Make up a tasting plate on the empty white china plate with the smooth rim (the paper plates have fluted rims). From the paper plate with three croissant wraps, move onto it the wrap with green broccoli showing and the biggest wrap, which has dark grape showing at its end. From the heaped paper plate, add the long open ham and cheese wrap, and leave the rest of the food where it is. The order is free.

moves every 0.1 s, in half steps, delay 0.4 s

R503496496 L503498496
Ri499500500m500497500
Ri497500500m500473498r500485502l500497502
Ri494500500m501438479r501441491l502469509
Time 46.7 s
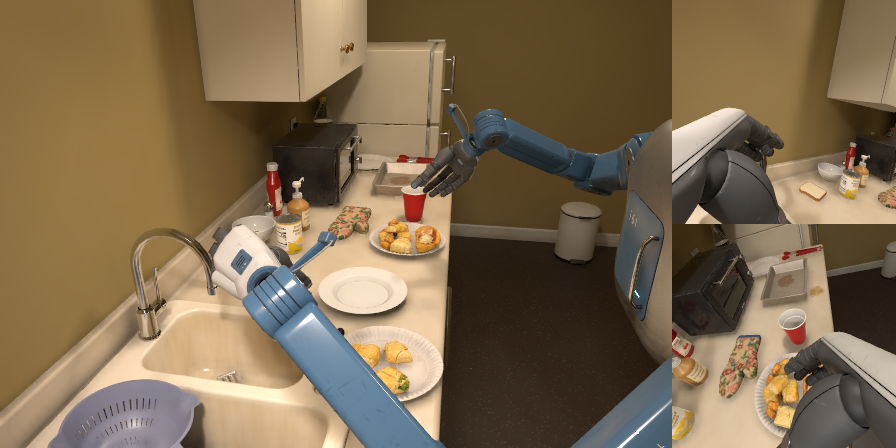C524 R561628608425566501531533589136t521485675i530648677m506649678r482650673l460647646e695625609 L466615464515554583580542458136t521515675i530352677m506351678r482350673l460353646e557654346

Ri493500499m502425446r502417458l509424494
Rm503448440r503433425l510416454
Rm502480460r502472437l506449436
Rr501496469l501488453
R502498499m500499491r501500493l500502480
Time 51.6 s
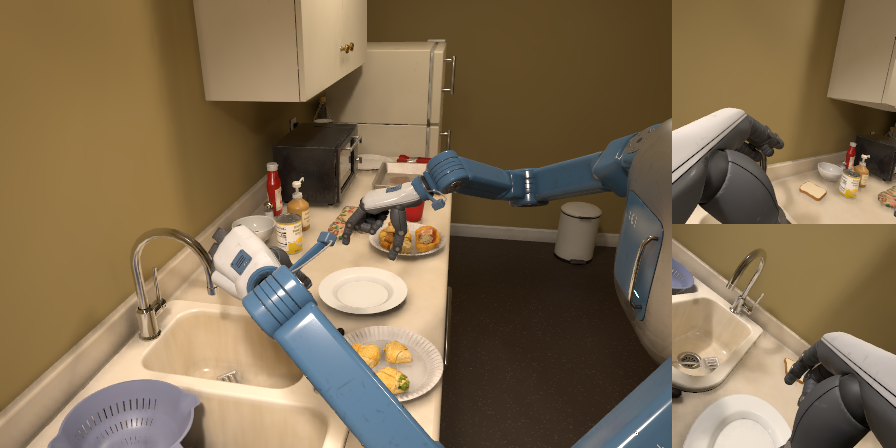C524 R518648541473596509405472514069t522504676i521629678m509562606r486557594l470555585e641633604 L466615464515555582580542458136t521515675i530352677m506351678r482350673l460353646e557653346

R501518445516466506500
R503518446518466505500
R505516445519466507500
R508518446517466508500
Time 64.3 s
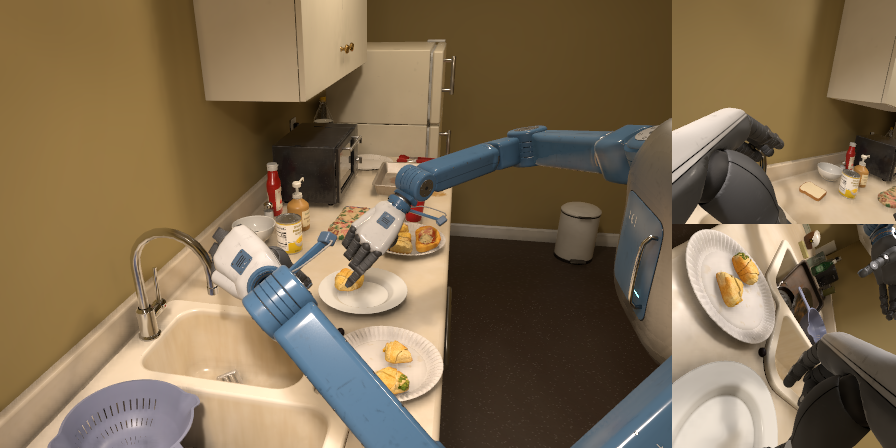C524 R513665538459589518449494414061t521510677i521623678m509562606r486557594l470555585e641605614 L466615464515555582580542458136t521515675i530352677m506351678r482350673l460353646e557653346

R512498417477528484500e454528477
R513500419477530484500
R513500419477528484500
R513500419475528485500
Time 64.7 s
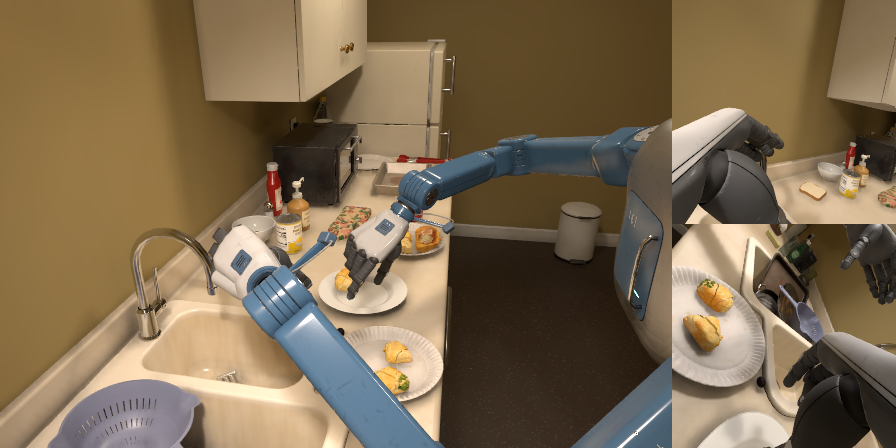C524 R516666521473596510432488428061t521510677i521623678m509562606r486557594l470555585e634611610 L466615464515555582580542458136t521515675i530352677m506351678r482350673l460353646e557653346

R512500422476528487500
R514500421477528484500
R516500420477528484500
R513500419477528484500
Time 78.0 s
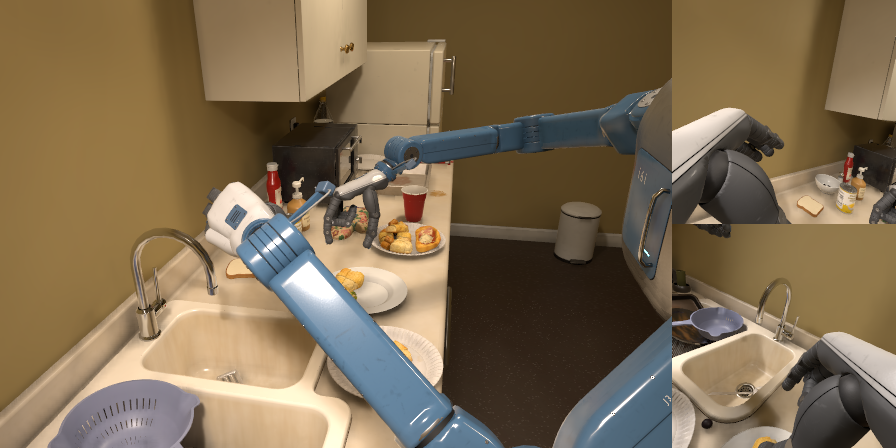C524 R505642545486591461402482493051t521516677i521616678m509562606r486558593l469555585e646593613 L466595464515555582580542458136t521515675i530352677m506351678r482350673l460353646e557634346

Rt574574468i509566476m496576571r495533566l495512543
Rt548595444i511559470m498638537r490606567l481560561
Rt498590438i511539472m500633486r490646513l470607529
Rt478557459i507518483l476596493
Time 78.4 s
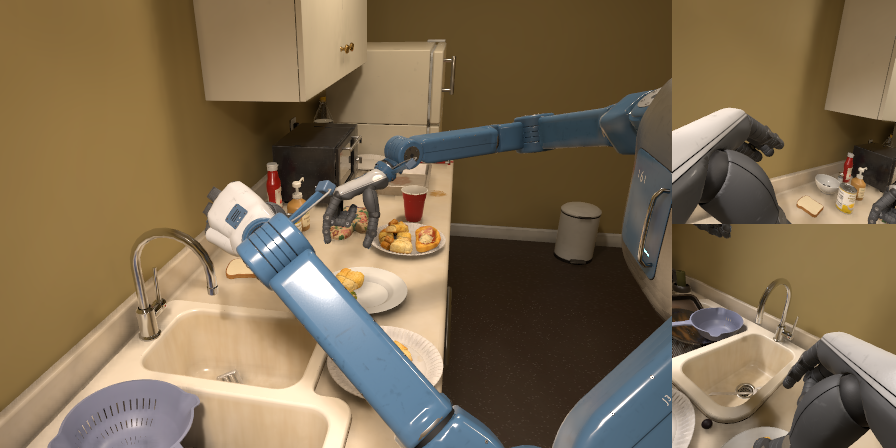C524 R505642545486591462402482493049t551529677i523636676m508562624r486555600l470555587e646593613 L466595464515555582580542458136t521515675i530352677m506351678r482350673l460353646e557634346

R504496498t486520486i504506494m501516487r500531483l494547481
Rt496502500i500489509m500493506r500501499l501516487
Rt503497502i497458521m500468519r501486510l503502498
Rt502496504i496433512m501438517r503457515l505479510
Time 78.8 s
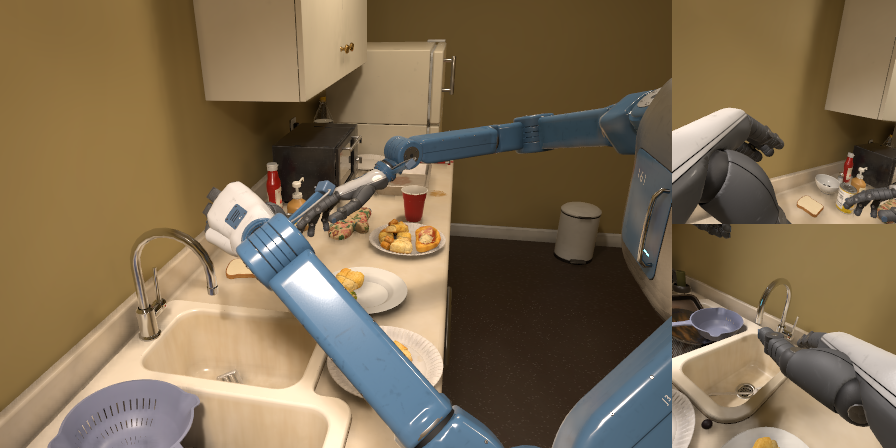C524 R505642545486591461402482493044t590642607i536700642m506713650r475696648l442656637e646593613 L466595464515555582580542458136t521515675i530352677m506351678r482350673l460353646e557634346

Rt504494504i497438498m501424501r504434507l509450513
Rt505495503i499460488m500445489r504436493l510439500
Rm500474490r502465491l507456490
Rt502498502m500493496
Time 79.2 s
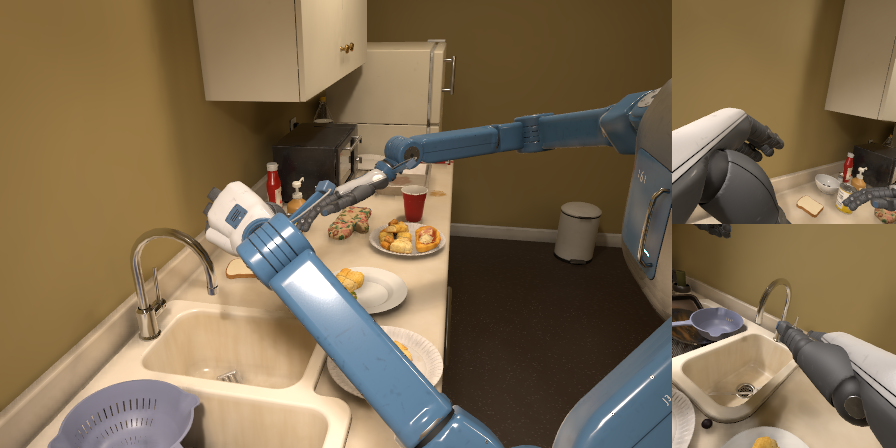C524 R505642546486591462402482493002t587642608i534654661m506675669r477677658l445662632e646593613 L466595464515555582580542458136t521515675i530352677m506351678r482350673l460353646e557634346

Rr500495497
Rt504491508
Rt501495504r500498498
Rt501496502
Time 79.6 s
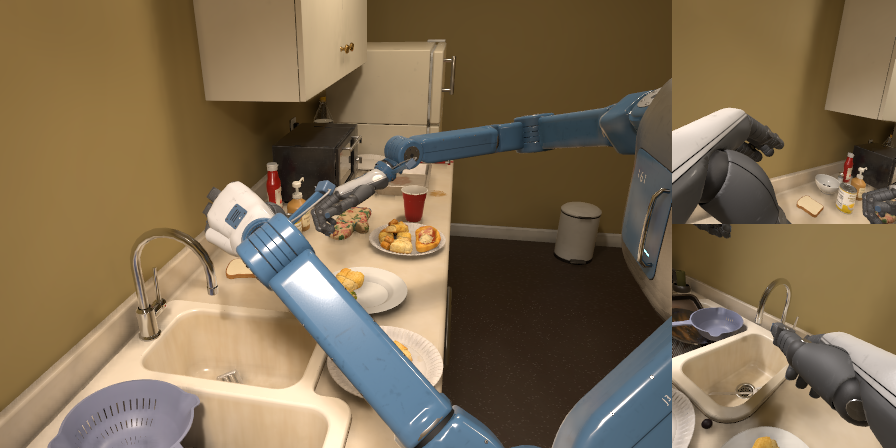C524 R505642546486591462402482493000t592637612i533615649m507620658r481614653l455598630e646593613 L466595464515555582580542458136t521515675i530352677m506351678r482350673l460353646e557634346

Rt510491502
Rt513489503
Rt514488502
Rt511489501
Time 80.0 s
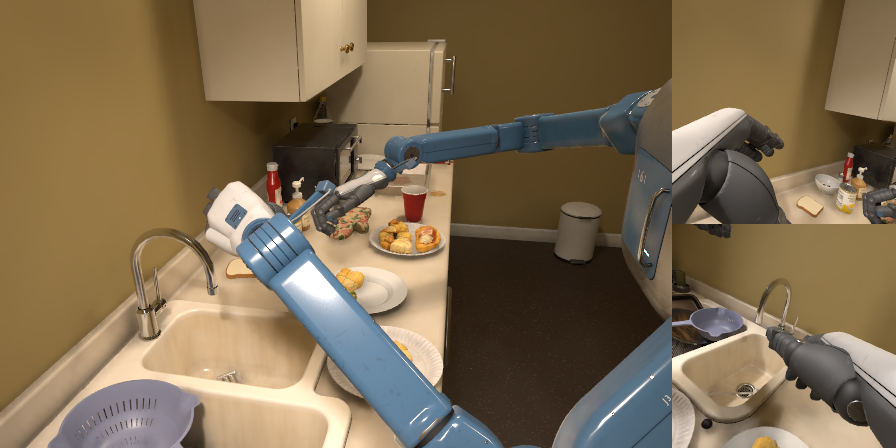C524 R505642546486591462402482493000t593631617i533614649m507620657r481611650l455597629e646593613 L466595464515555582580542458136t521515675i530352677m506351678r482350673l460353646e557634346

Rt510490501
Rt510488501
Rt510488501
Rt510488501
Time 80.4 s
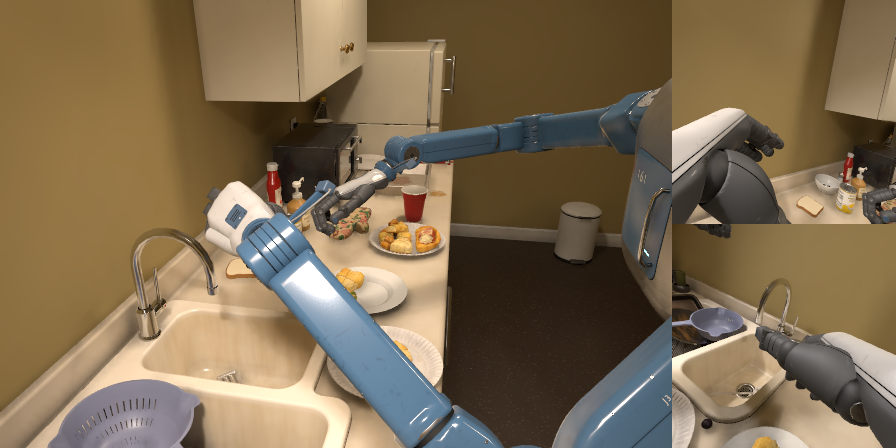C524 R505642546486591462402482493000t609617620i533614649m507620657r481611650l455597629e646593613 L466595464515555582580542458136t521515675i530352677m506351678r482350673l460353646e557634346

Rt510487500
Rt508487500
Rt507488500
Rt508486500
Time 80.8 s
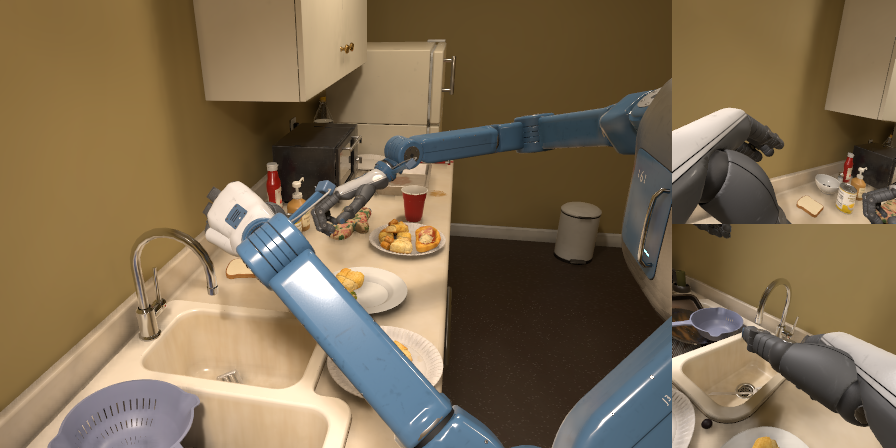C524 R505642546486591462402482493000t622602621i533614649m507620657r481611650l455597629e646593613 L466595464515555582580542458136t521515675i530352677m506351678r482350673l460353646e557634346

R500496500501500502500t509484499
R495494503504500503500t508485499
R490492507505500506500t507485499
R485490511508500512500t507484499
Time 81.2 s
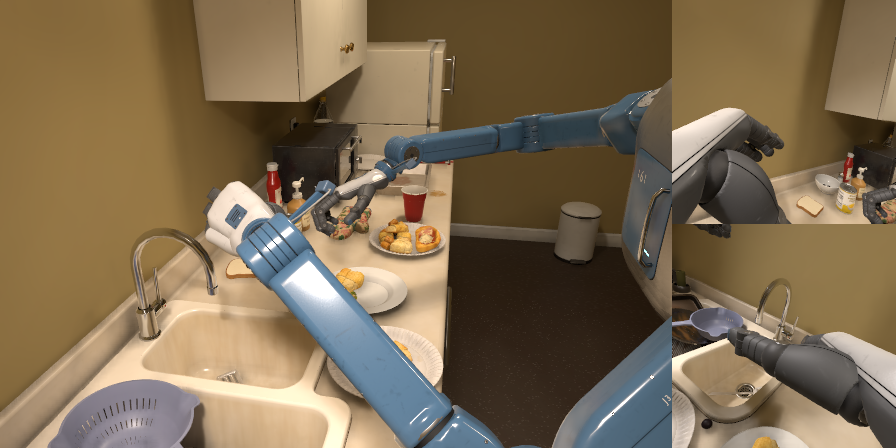C524 R505642546486591462402482493010t633586621i533614649m507620657r481611650l455597629e646593613 L466595464515555582580542458136t521515675i530352677m506351678r482350673l460353646e557634346

R483490517511500515500t506484499e491494500
R478486519512498516500t505485499
R473480523516498519500t504487499
R470478525517498523500t503487499e493498499
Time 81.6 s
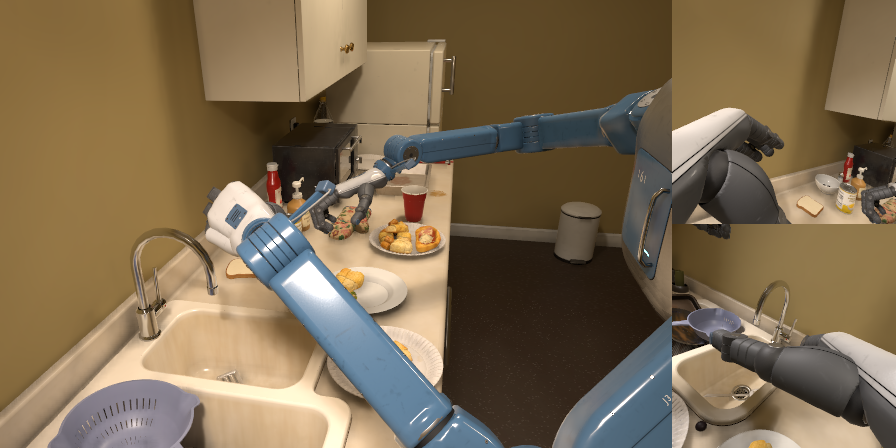C524 R503641547482592464403478493030t643565620i533614649m507620657r481611650l455597629e646593613 L466595464515555582580542458136t521515675i530352677m506351678r482350673l460353646e557634346

R469474528519498526500t502488499e491492500
R468470530522496529500t501489499e492488502
R468464530525494530500t502488498e491494500
R467458529527492534500t502486498e491494500
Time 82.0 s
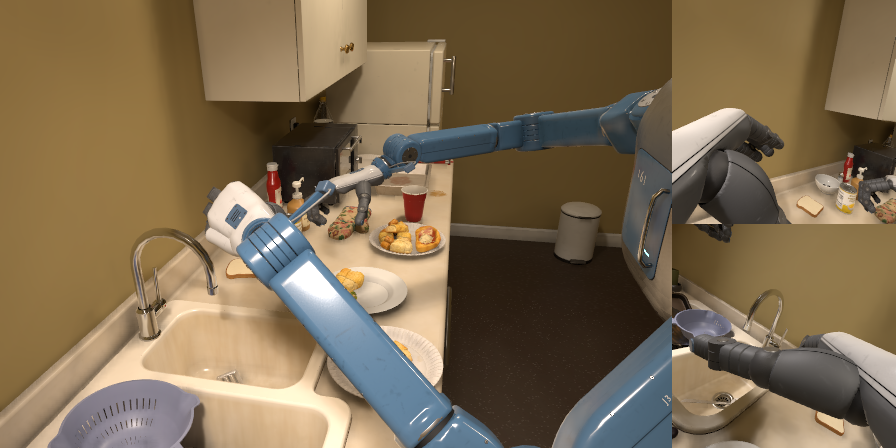C524 R497638553470592473406467489049t649547619i533614649m507620657r481611650l455597629e646592614 L466595464515555582580542458136t521515675i530352677m506351678r482350673l460353646e557634346

R469456528529492535500t502485497e491492500
R470452525532490536500t501486498e492486502
R473446522533486538500t500487498e494490501
R479446516536484539500e494488501
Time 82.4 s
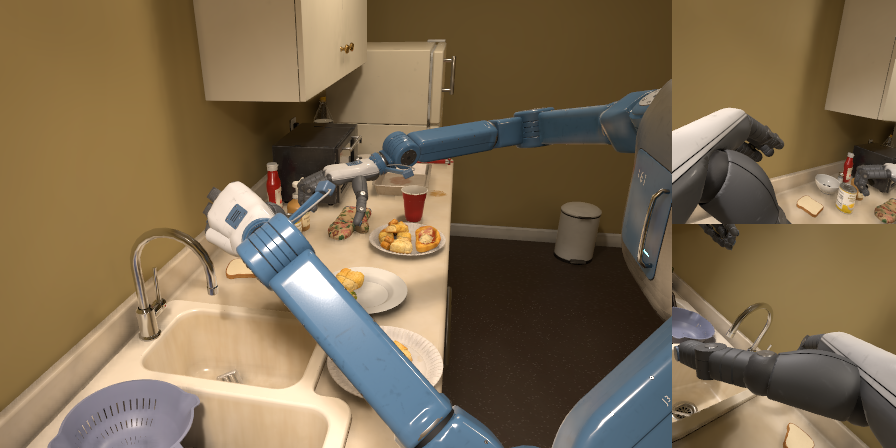C524 R488631560452587487416451478064t651531617i533614649m507620657r481611650l455597629e646589614 L466595464515555582580542458136t521515675i530352677m506351678r482350673l460353646e557634346

R484444512537482538500t499495501e495484503
R489442505540480539500e495482503
R497446499542476538500t499498502
R505450491544472537500t498499502
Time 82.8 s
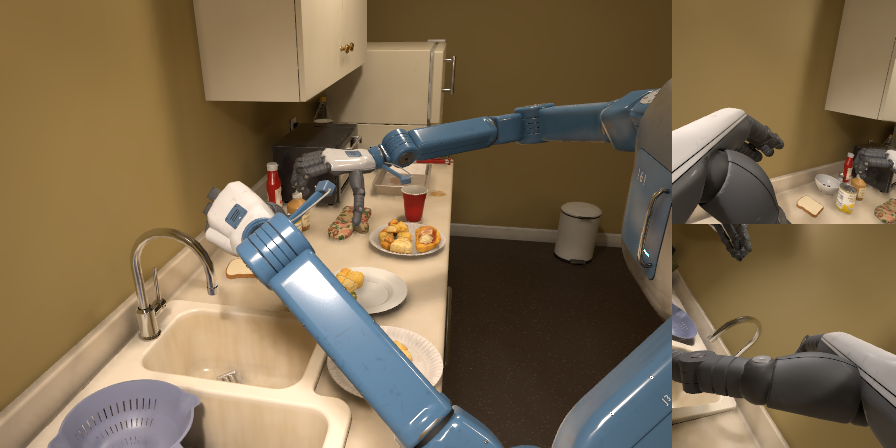C524 R482621566432573501433439457081t652515614i533614649m507620657r481611650l455597629e647586615 L466595464515555582580542458136t521515675i530352677m506351678r482350673l460353646e557634346

R511456486543470535500t498499502
R518464481546468532500t498499502
R527474478547466531500t498499502e497478504
R536484477548464528500e499482503
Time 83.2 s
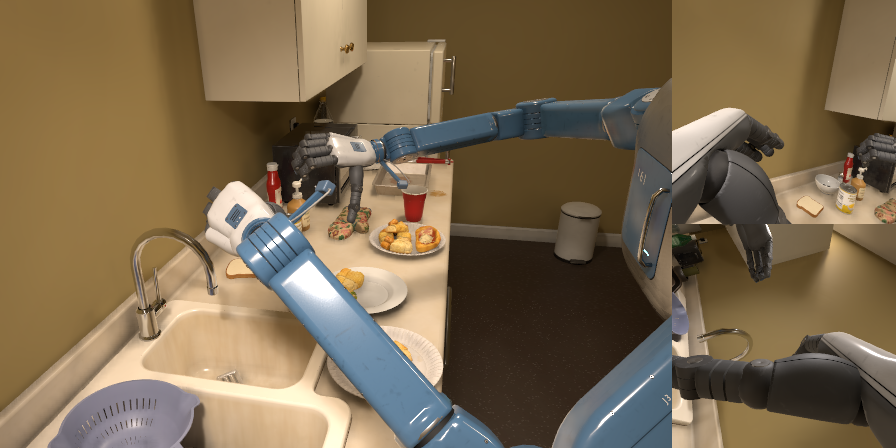C524 R479609567415552507459441430084t651512617i533614649m507620657r481611650l455597629e648582616 L466595464515555582580542458136t521515675i530352677m506351678r482350673l460353646e557634346

R544502475549462524500t499499502e499482503
R548510480550460521500t499499502e499476503
R554524484551460516500t499499502e499478503
R560536492552460511500t498499502
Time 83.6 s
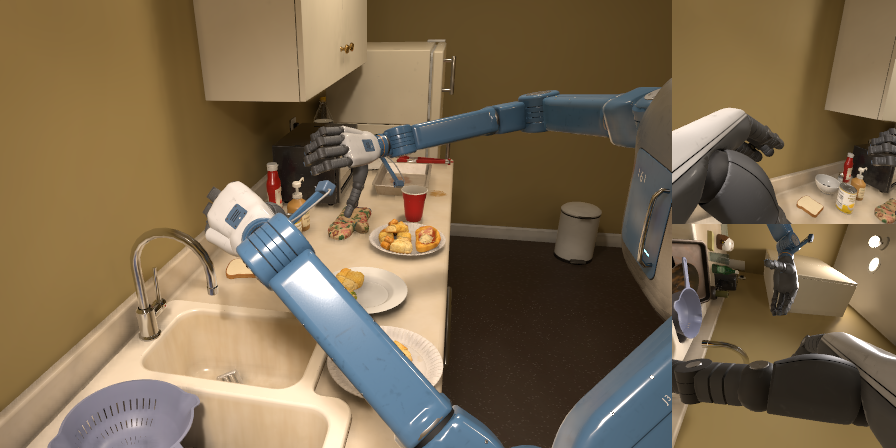C524 R484603563405530499489463408085t648511619i533614649m507620657r481611650l455597629e650578617 L466595464515555582580542458136t521515675i530352677m506351678r482350673l460353646e557634346

R568546499551458505500t498499502
R573556510551458500500t498499502
R577562524552460498500t498499502
R580568535552462493500t498499502
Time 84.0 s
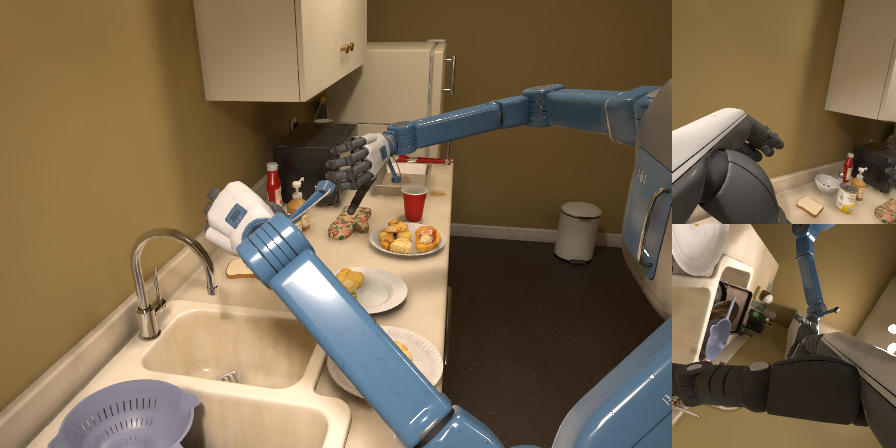C524 R494607559404520482519499402086t646510622i533614649m507620657r481611650l455597629e653573618 L466595464515555582580542458136t521515675i530352677m506351678r482350673l460353646e557634346

R583570550550464490500t498499502
R585570560549466486500t498499502
R587568572549468482500t498499502e501480502
R587564578547470478500t498499502
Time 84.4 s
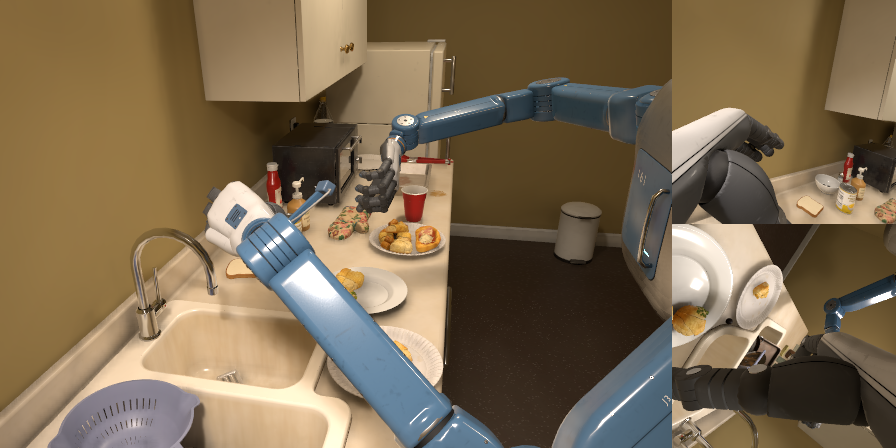C524 R510620562411529464545534417087t644508624i533614649m507620657r481611650l455597629e657569619 L466595464515555582580542458136t521515675i530352677m506351678r482350673l460353646e557634346

R587556587546474476500t498499502
R589550591544476475500t498499502
R586542594543478473500t498499502
R585534597540482472500t498500502e498488501
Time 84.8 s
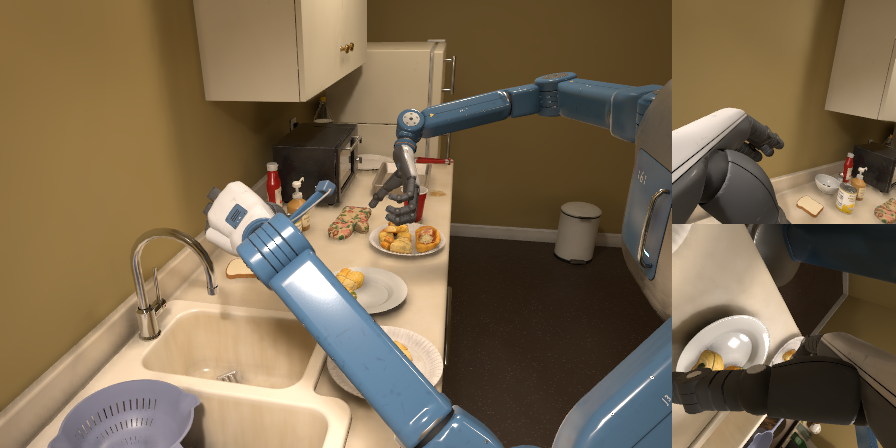C524 R528636576424550458565552445089t641507627i533614649m507620657r481611650l455597629e661566620 L466595464515555582580542458136t521515675i530352677m506351678r482350673l460353646e557634346

R581524597540486472500t498500502e500488500
R579516593538488473500t498500502e498490501
R576510588535490475500t498499502e499492503
R572504583532492474500t498498503
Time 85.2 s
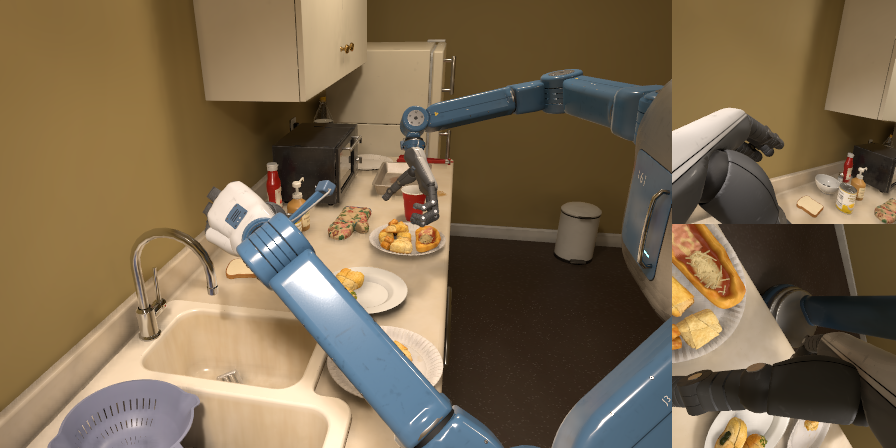C524 R546647596441572465580552472090t638506629i533614649m507620657r481611650l455597629e665564620 L466595464515555582580542458136t521515675i530352677m506351678r482350673l460353646e557634346

R567498577530494475500t491496509
R562494571527494477500t489496510
R556492562524496480500t488496510
R550490554522498481500t488496509
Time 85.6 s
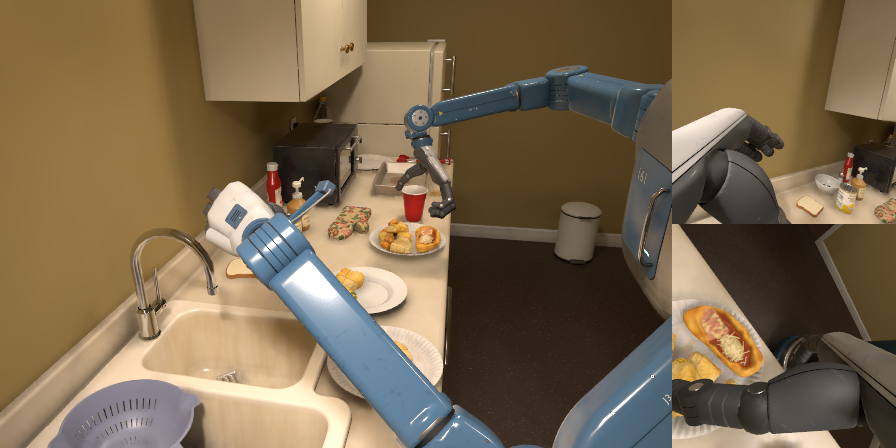C524 R563650616456587479590543491091t636505633i533614649m507620657r481611650l455597629e669562620 L466595464515555582580542458136t521515675i530352677m506351678r482350673l460353646e557634346

R544488546519500484500t488496509
R536486539516500486500t487497509
R530488532515500489500t487497508e491492500 Le496498506
R524490522511500490500t487498508
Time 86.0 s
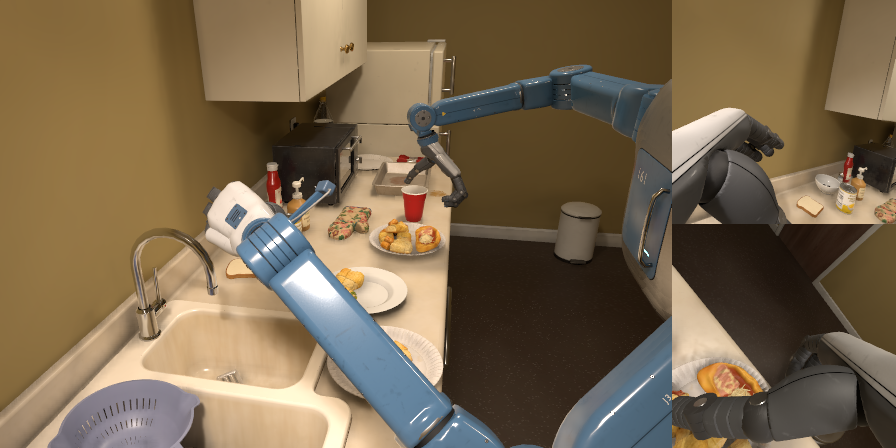C524 R575650631470595493595530500096t621500646i533614649m507620657r481611650l455597629e671562620 L466595464515555582580542458136t521515675i530352677m506351678r482350673l460353646e557634346

R518490514508500494500t486498507
R512492507505500496500t486498507
Rt486498506
Rt486498506
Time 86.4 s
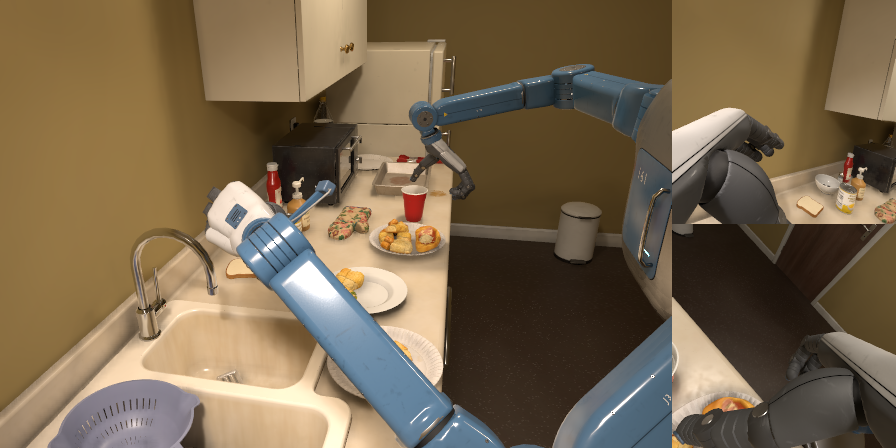C524 R582648639478597502597522504100t604495657i533614649m507620657r481611650l455597629e672561620 L466595464515555582580542458136t521515675i530352677m506351678r482350673l460353646e557634346

Rt485499505
Rt485499505
Rt485499504
R500504500t485499504
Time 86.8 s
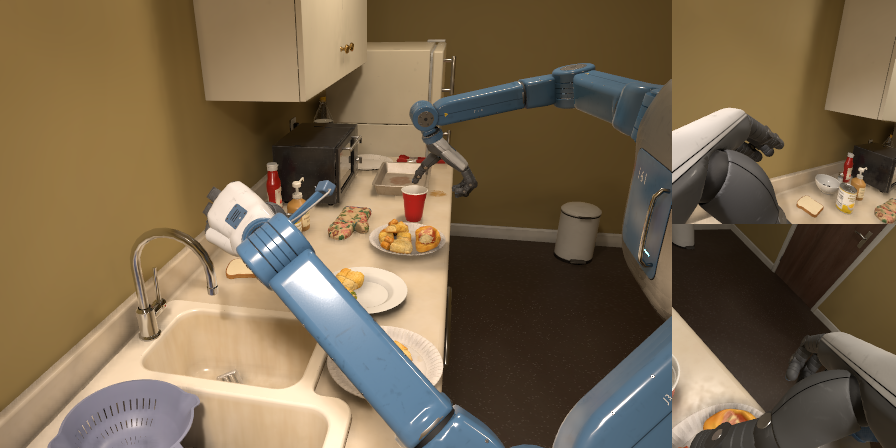C524 R583648640480598503598520504103t585493666i533614649m507620657r481611650l455597629e672561620 L466595464515555582580542458136t521515675i530352677m506351678r482350673l460353646e557634346

R500520509502496499500t485500503
R497538517502492499500t485500503
R495548522502490499500t484501503
R494552525504490498500t484501502
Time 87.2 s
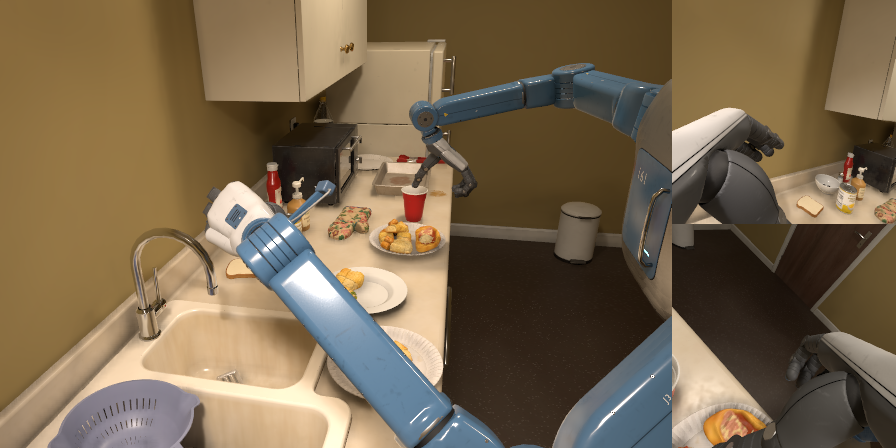C524 R583648640480598503598520504104t564492672i533614649m507620657r481611650l455597629e672561620 L466595464515555582580542458136t521515675i530352677m506351678r482350673l460353646e557634346

R494554525504488498500t485501501
R496552524504488498500t485501501
R497546521504490498500t484502500
R496536515504492500500t488502500
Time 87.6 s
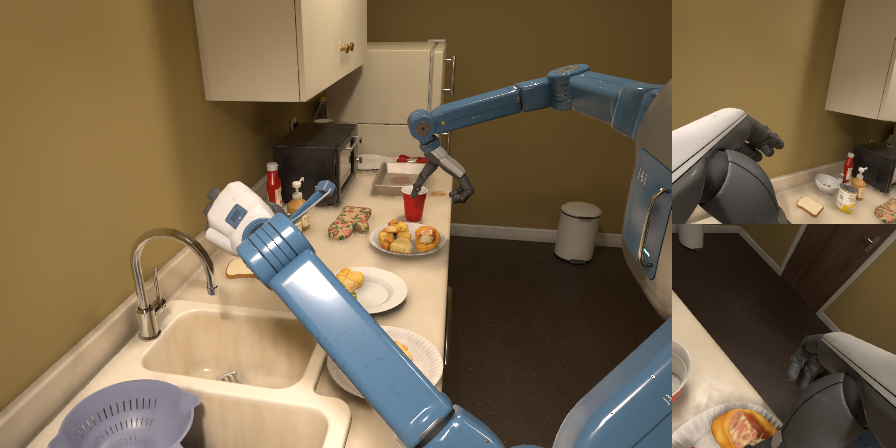C524 R582658645481598503598519510103t543492676i533614649m507620657r481611650l455597629e668562620 L466595464515555582580542458136t521515675i530352677m506351678r482350673l460353646e557634346

R499518507
hold
hold
R503496496500500500500
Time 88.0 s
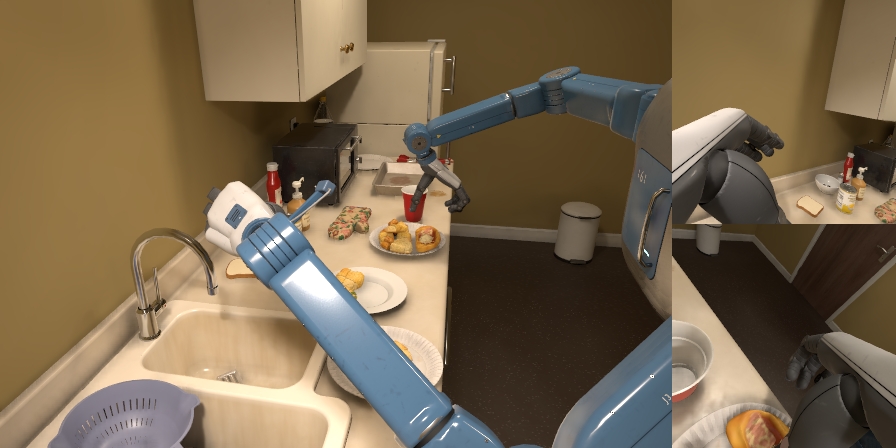C524 R581668650482598503597517518101t524495677i533614649m507620657r481611650l455597629e664564620 L466595464515555582580542458136t521515675i530352677m506351678r482350673l460353646e557634346

hold
hold
R502514499
R503534501
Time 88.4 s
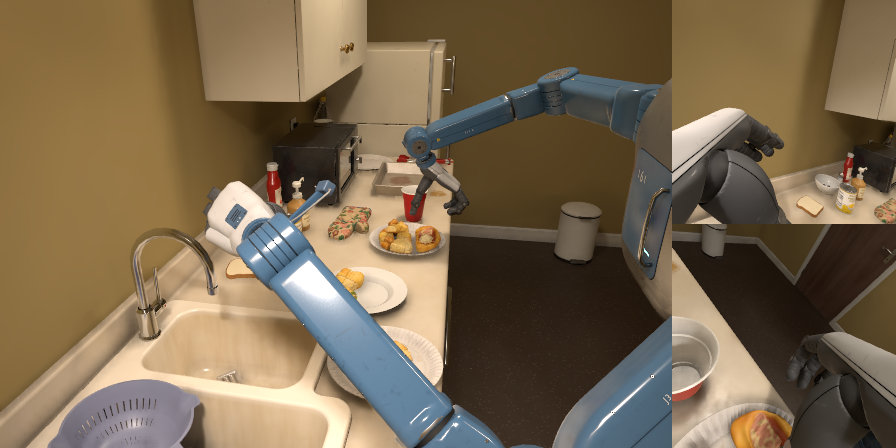C524 R581669650482598504597517518101t522495677i533614649m507620657r481611650l455597629e664565620 L466595464515555582580542458136t521515675i530352677m506351678r482350673l460353646e557634346

R504550503e468508497
R502552504
R501546502
R502538499
R504532498
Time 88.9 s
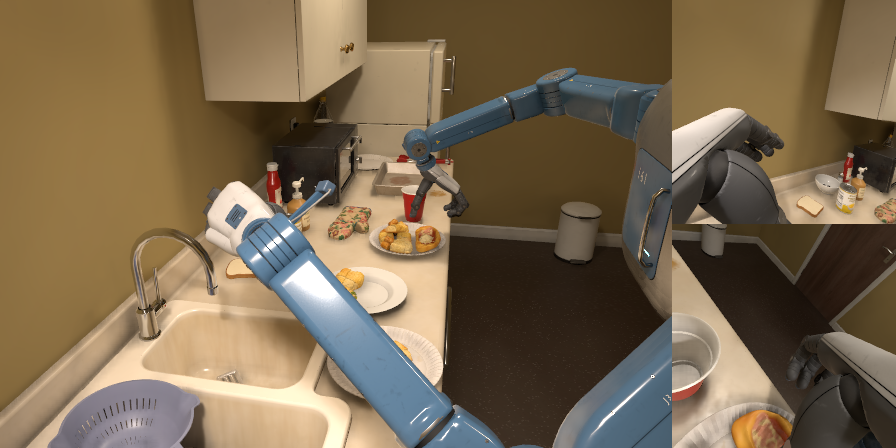C524 R581673651482598504597517518101t522495677i533614649m507620657r481611650l455597629e661566620 L466595464515555582580542458136t521515675i530352677m506351678r482350673l460353646e557634346

R504530498
R508524494500502500500
R512514488498504501500
R518504483499504503500
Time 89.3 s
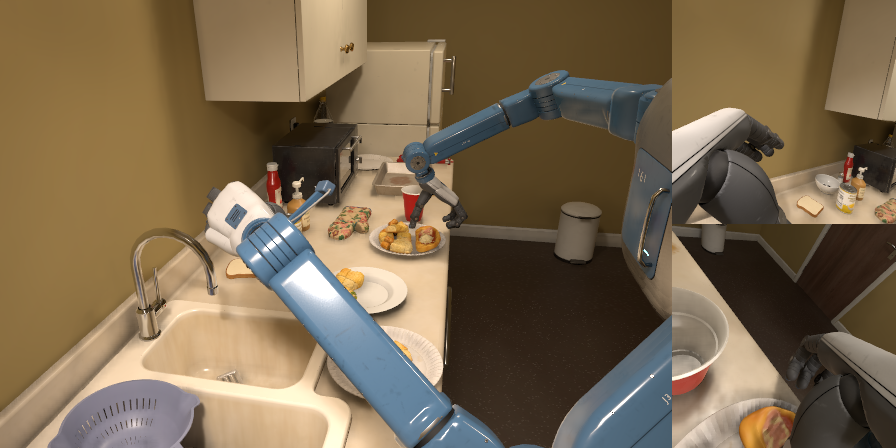C524 R580683652482598504597517518101t522495677i533614649m507620657r481611650l455597629e658568620 L466595464515555582580542458136t521515675i530352677m506351678r482350673l460353646e557634346

R520498482499506503500
R522496481498506501500
R519496480498506501500
R516498477498506501500
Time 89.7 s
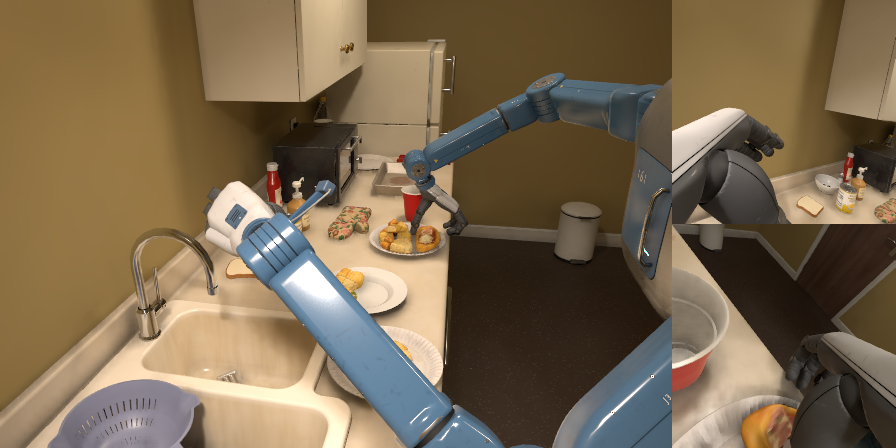C524 R582688650482598503597517516101t522495677i533614649m507620657r481611650l455597629e658569619 L466595464515555582580542458136t521515675i530352677m506351678r482350673l460353646e557634346

R510498473498510501500
R503498472496510502500
R497498470496510502500
R495498469496510502500t499500500
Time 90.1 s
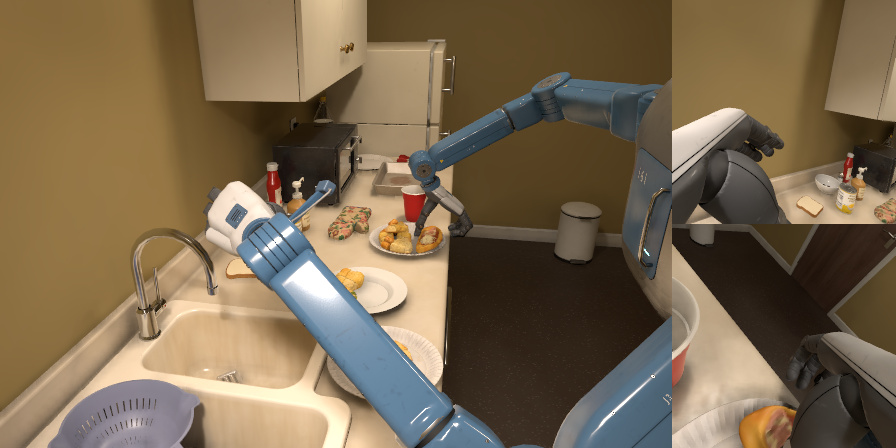C524 R585688647481598504597519512101t522495677i533614649m507620657r481611650l455597629e662569620 L466595464515555582580542458136t521515675i530352677m506351678r482350673l460353646e557634346

R494498468498512501500
R495498469499512503500
R496498469497512504500
R497498470496510502500
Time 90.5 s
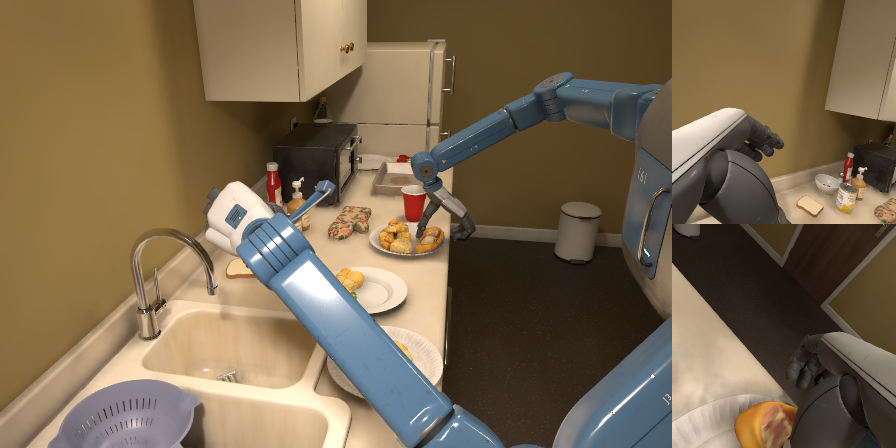C524 R585688642480598503598520505101t522495677i533614649m507620657r481611650l455597629e662569620 L466595464515555582580542458136t521515675i530352677m506351678r482350673l460353646e557634346

R500498471496510502500
R504498476498508501500
R509498481499506503500
R512498483499504503500
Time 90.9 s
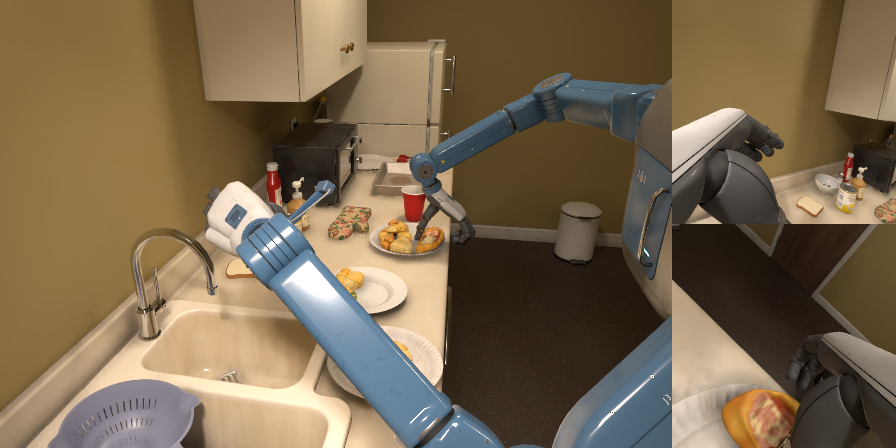C524 R584689636479598504598522496102t522494677i533614649m507620657r481611650l455597629e662569620 L466595464515555582580542458136t521515675i530352677m506351678r482350673l460353646e557634346

R513498485498504501500
R515498484498504501500
R513498485498504501500
R515498484498506501500
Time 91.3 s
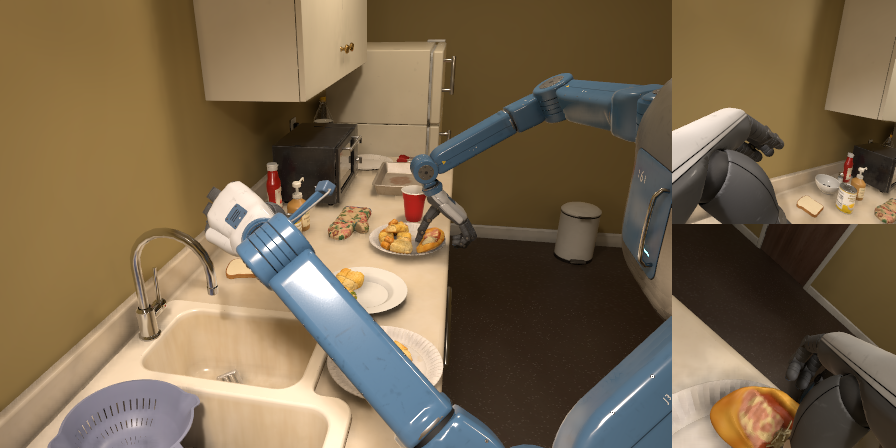C524 R584689632478597504597523490102t522494677i533614649m507620657r481611650l455597629e664569620 L466595464515555582580542458136t521515675i530352677m506351678r482350673l460353646e557634346

R515496484498506501500
R516496486
R516498486498504501500
R511498486498504501500
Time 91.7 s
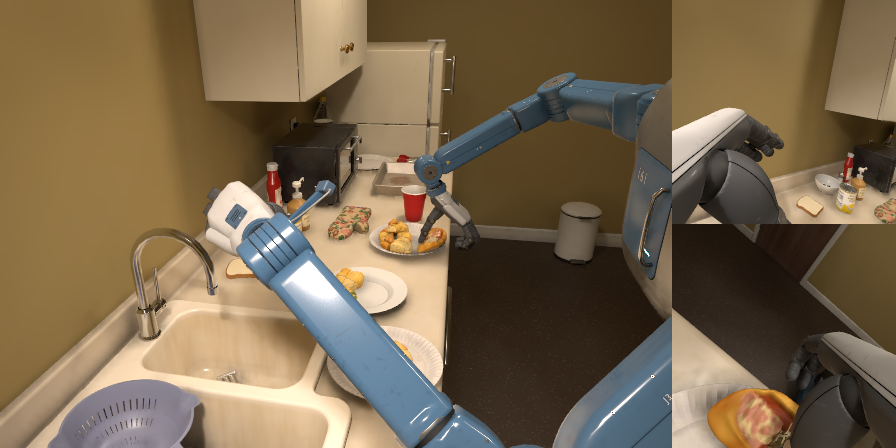C524 R587689629477597504596523487102t522494676i533614649m507620657r481611650l455597629e666569620 L466595464515555582580542458136t521515675i530352677m506351678r482350673l460353646e557634346

R507496488499504503500
R496494497501502502500
R486492504
R477488507e464500499
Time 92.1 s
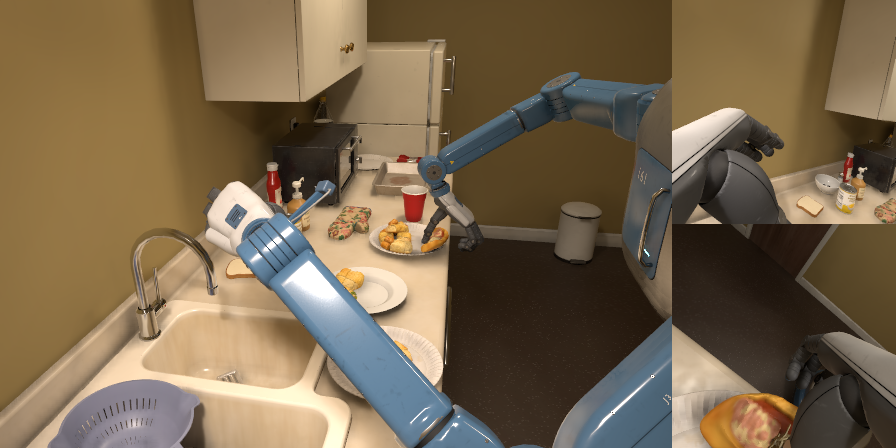C524 R589689627477597504596524483103t522493676i533614649m507620657r481611650l455597629e668569620 L466595464515555582580542458136t521515675i530352677m506351678r482350673l460353646e557634346

R473486508e464496499
R473484508
R477484508
R486488504
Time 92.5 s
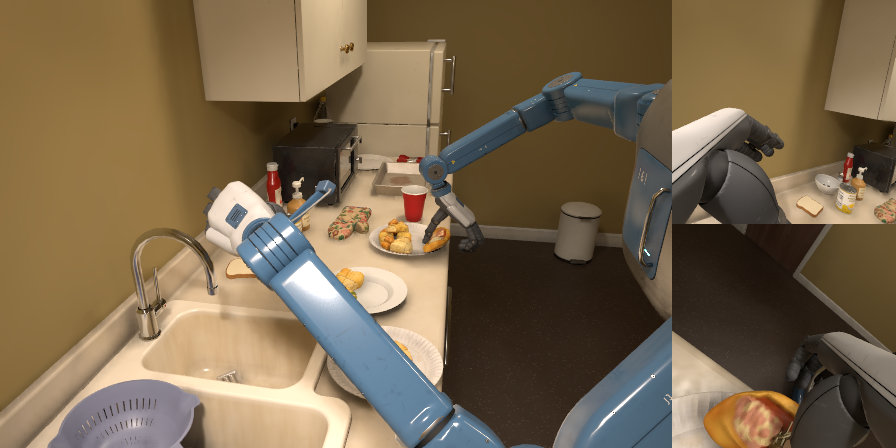C524 R588689627476597504595524482102t521494677i533614649m507620657r481611650l455597629e667569620 L466595464515555582580542458136t521515675i530352677m506351678r482350673l460353646e557634346

R496494500
R502496499
R502496499
hold
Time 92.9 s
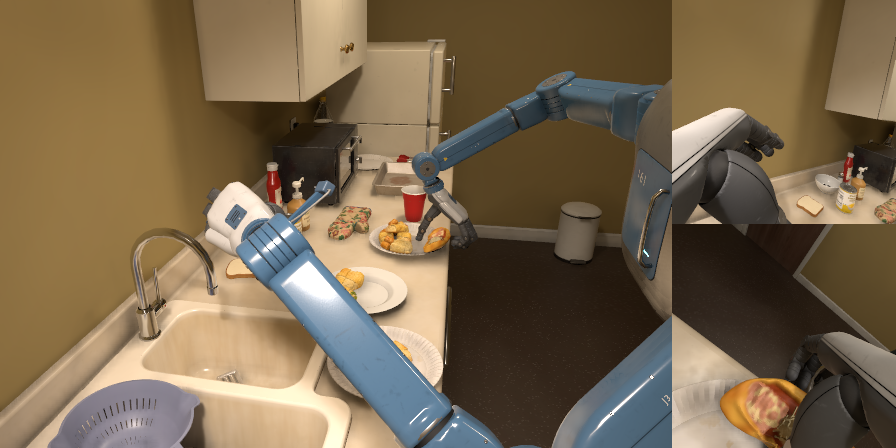C524 R583686629476597504595524482102t521494677i533614649m507620657r481611650l455597629e663568620 L466595464515555582580542458136t521515675i530352677m506351678r482350673l460353646e557634346

Rt499509501
Rt496517502
Rt493514502
Rt495514501
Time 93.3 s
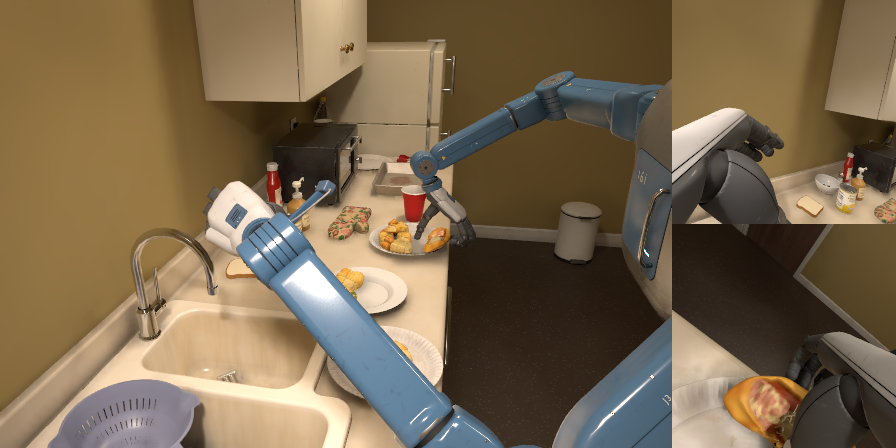C524 R582686629476597504595524482102t521494677i533614649m507620657r481611650l455597629e663568620 L466595464515555582580542458136t521515675i530352677m506351678r482350673l460353646e557634346

Rt498514501
Rt501513501
Rt502513500
Rt502513500
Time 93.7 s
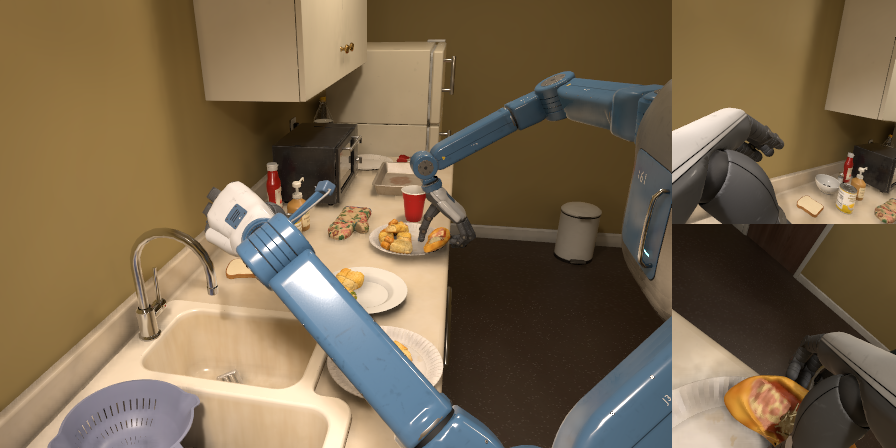C524 R582686629476597504595524482084t515512679i533614649m507620657r481611650l455597629e663568620 L466595464515555582580542458136t521515675i530352677m506351678r482350673l460353646e557634346

Rt502513500
Rt502513499
Rt502513499
Rt502513499
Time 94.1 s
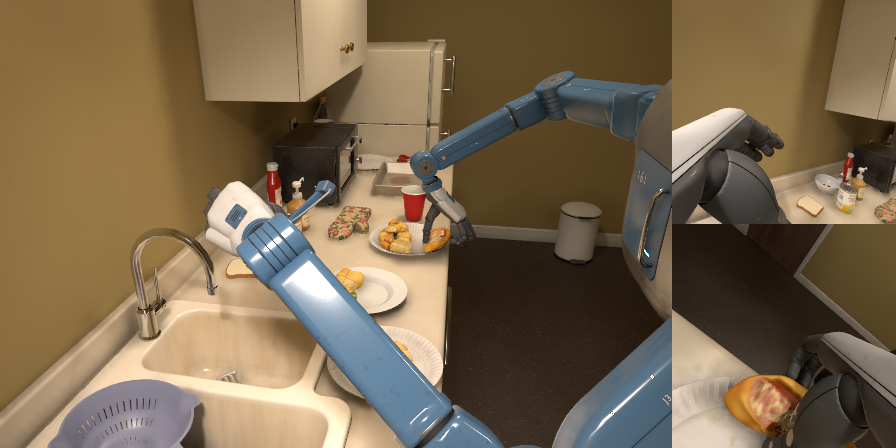C524 R582686629476597504595524482068t517528679i533614649m507620657r481611650l455597629e663568620 L466595464515555582580542458136t521515675i530352677m506351678r482350673l460353646e557634346

Rt502513498
Rt502513498
Rt502512498
Rt502510498
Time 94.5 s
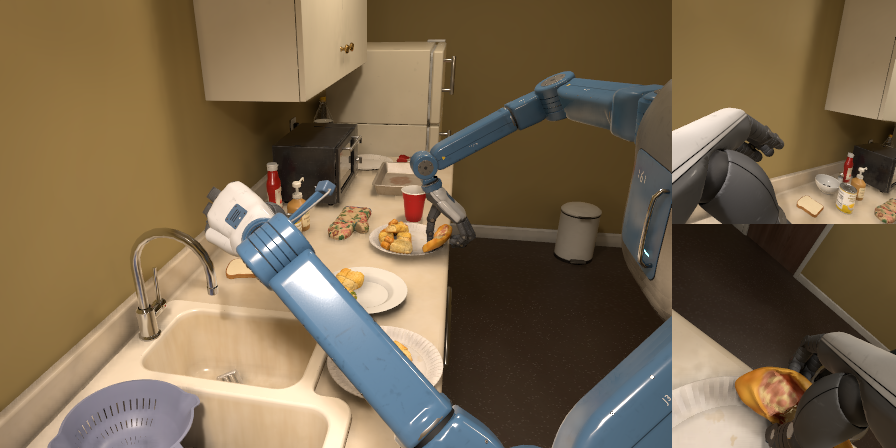C524 R582686629476597504595524482053t519543679i533614649m507620657r481611650l455597629e663568620 L466595464515555582580542458136t521515675i530352677m506351678r482350673l460353646e557634346

R497496499
R489494501
R483494501t501504499
R485494500
